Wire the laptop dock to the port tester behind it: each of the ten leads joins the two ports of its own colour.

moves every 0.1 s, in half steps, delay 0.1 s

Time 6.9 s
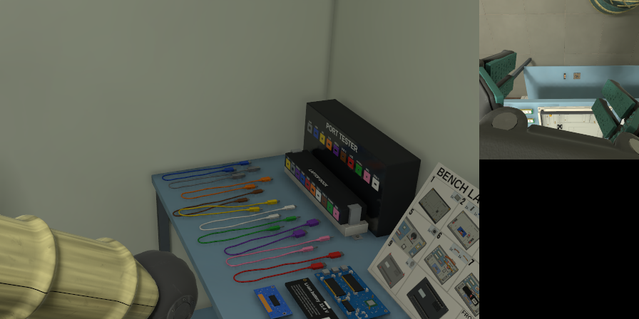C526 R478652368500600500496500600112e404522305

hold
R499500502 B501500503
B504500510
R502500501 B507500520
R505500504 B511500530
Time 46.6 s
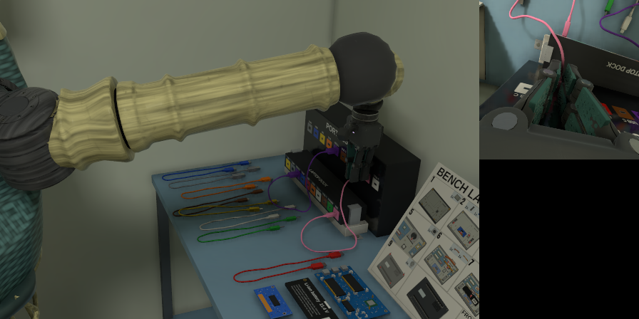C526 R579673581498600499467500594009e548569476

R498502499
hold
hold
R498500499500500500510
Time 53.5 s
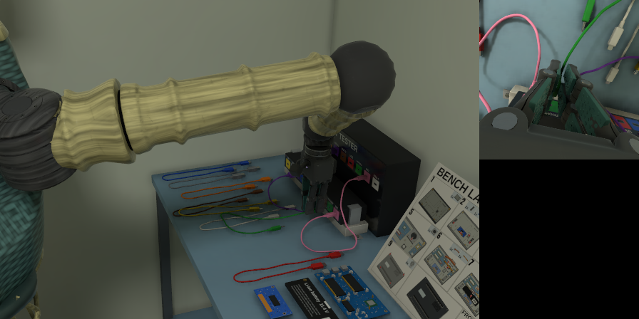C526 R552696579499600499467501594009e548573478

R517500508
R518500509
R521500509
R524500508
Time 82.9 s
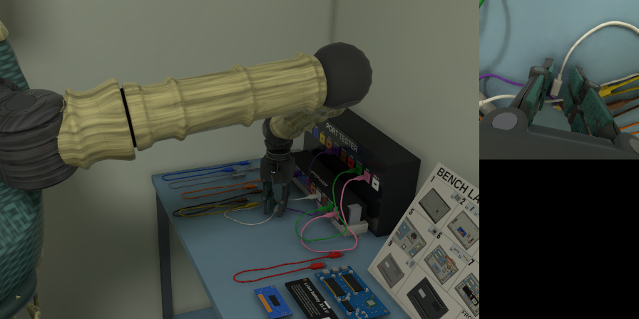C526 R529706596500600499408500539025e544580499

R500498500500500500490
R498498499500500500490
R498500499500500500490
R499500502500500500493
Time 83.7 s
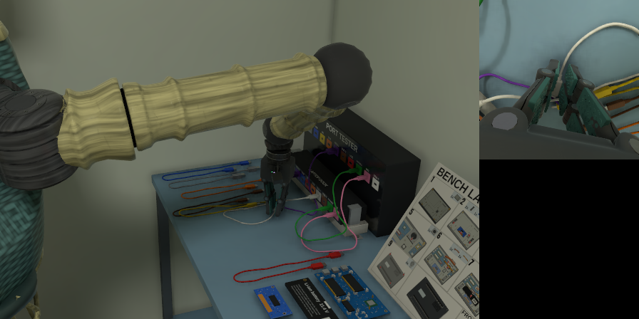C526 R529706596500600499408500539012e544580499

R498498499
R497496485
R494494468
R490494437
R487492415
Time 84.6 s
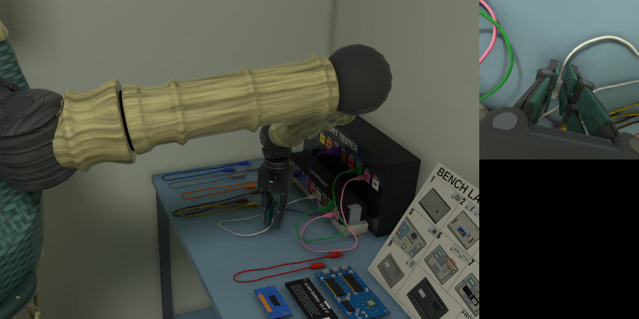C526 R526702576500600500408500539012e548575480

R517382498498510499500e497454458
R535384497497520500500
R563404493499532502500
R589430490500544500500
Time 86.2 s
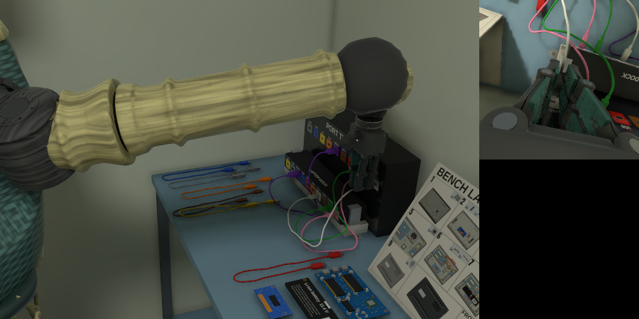C526 R579673570499600499467501594012e548568464

hold
hold
R503500502
R509498504
R512498507
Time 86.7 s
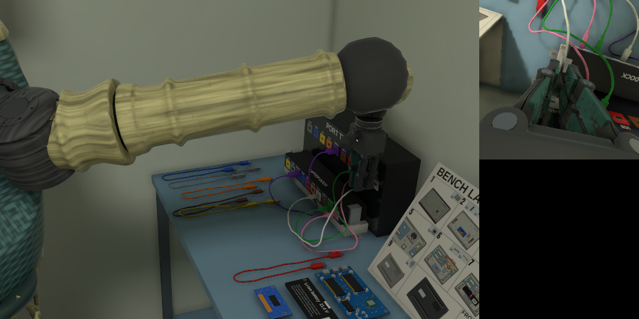C526 R579673570499600499467501594012e548568465

R515498507
R517500508
R520500507
R520502507
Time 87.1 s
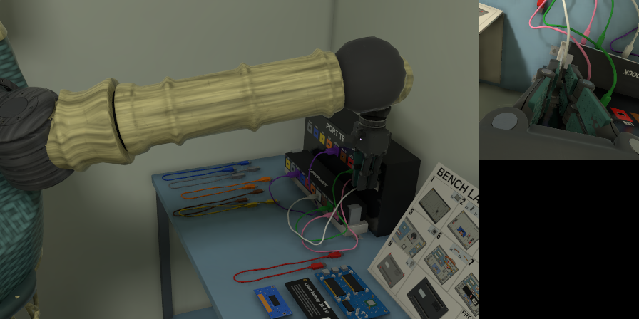C526 R581673571498600498467501594012e548569467

R515502507
R509502504
R503502502
R502502501
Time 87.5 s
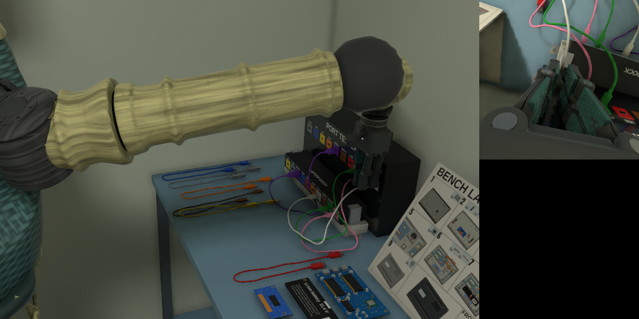C526 R582672571498600498467501594012e548569467

R498500499
hold
hold
R499500502500500500510
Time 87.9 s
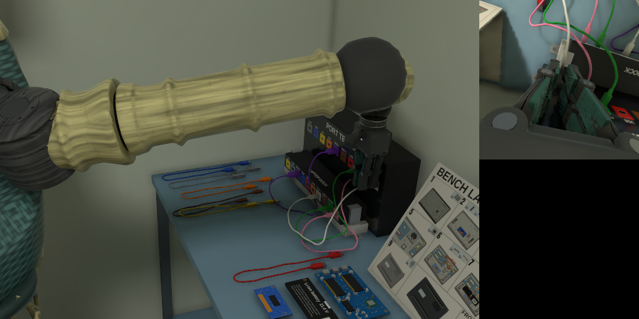C526 R582673571499600499467501594012e548568466

hold
hold
hold
R497490500
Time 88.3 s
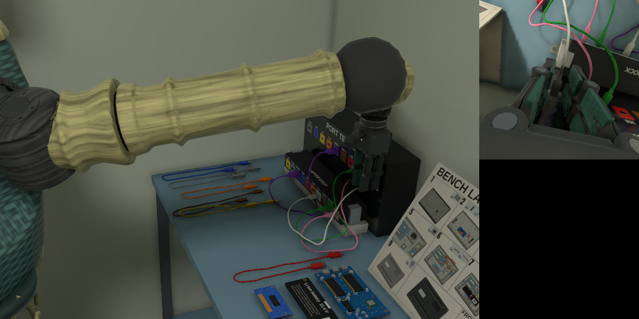C526 R582673571499600499467501594022e548568466

R498478499
R498466496
R493456492
R484464475
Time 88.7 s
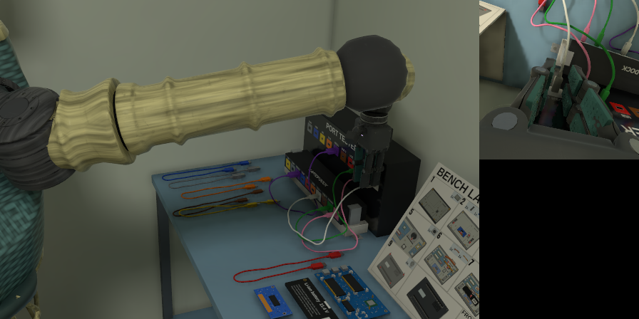C526 R582669570499600499467501594022e548567465

R475488451
R467512424
R459524406
R456534403
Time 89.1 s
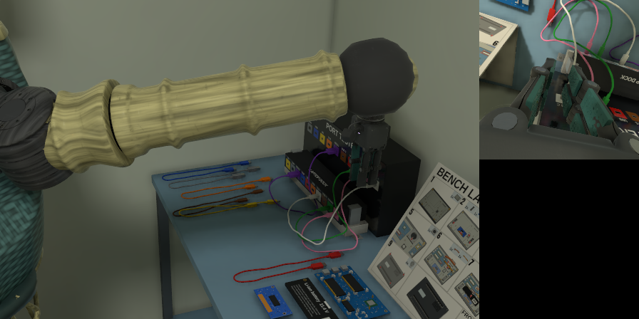C526 R577666561500600499467501594022e548566452

R459542416
R471540443
R485536471
R494524491
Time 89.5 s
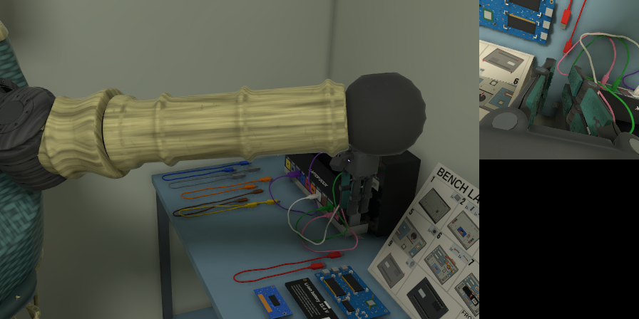C526 R569674543500600500467500594022e547572434

hold
hold
hold
hold
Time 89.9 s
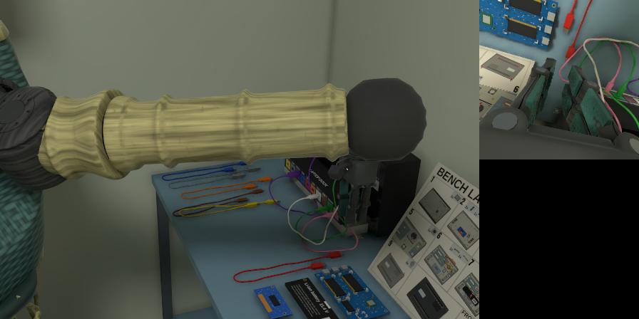C526 R568677542499600499467501594022e547573434

R486500502499502502500
R467500500
R437498497498502506500
R411500495498502509500e499508489
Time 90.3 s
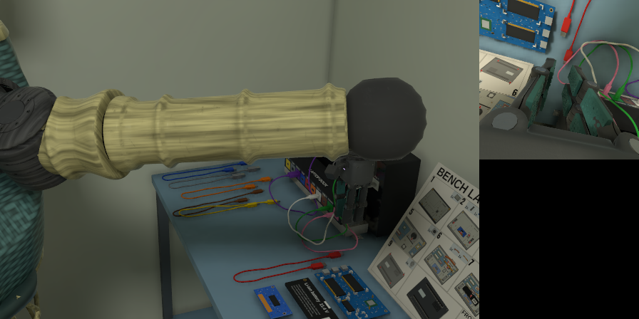C526 R565678542499600499468501595022e547573434

R405512495498504509500
R412530496497504508500
R441564498498502506500
R470594500499500504500
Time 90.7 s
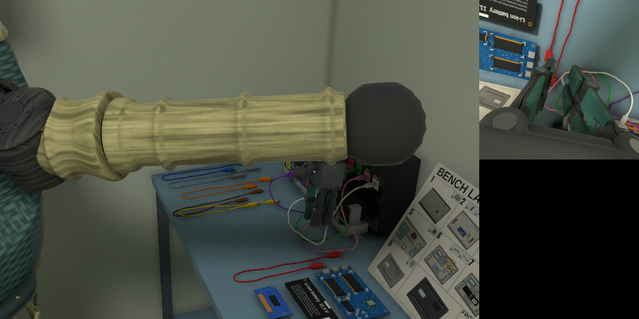C526 R547680541493600497470501595022e547574433

R490602500
R500592503
R512566504500502500500
R525538507
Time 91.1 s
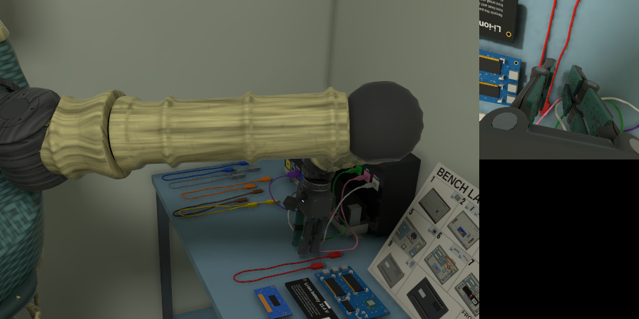C526 R543701541491600496470501595022e549578442

R536514510502506501500
R541504509502508501500
R544500508501502496500
R540500510503496490500
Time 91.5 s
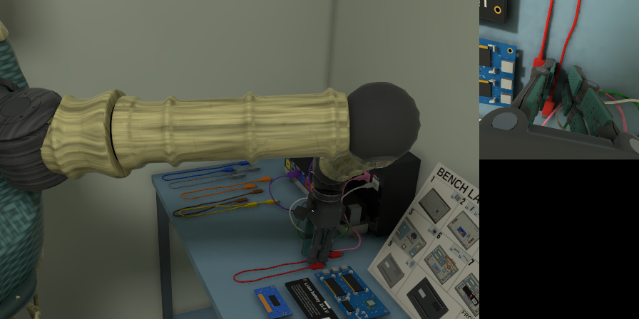C526 R550706542490599497474500597022e550579446

R531500509504494488500
R522500507504494488500
R512500504502496491500
hold
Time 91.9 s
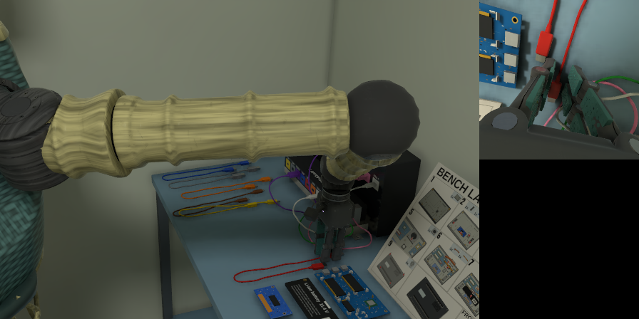C526 R558706544498600499471500596022e550579448

hold
hold
hold
R498498499500500500478
hold
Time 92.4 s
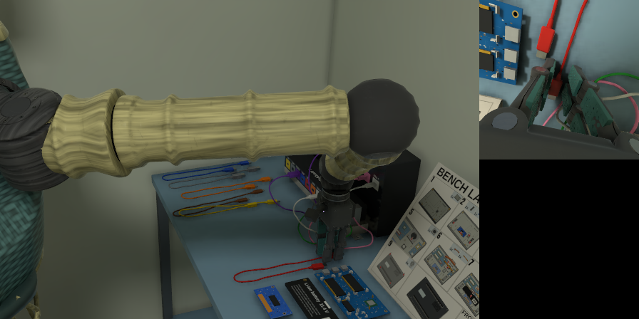C526 R558707544499600499470501595022e550579448

hold
hold
R494496501
R487486497
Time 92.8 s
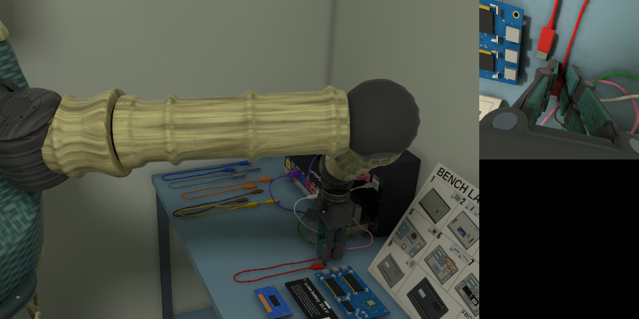C526 R558707544499600499470501595015e550579448

R469482491
R444488485e498502473
R432486481
R435478480
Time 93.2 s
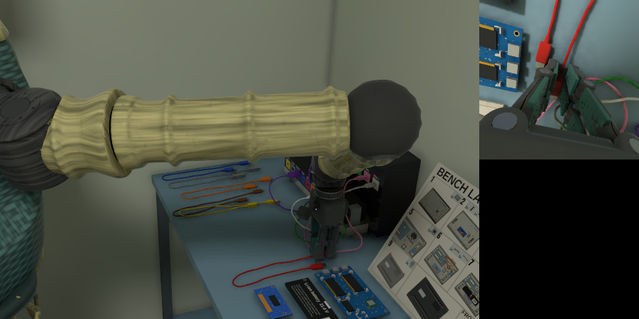C526 R552704542500600499470501595015e549578444

R451456485
R476426495
R491418518
R495434549
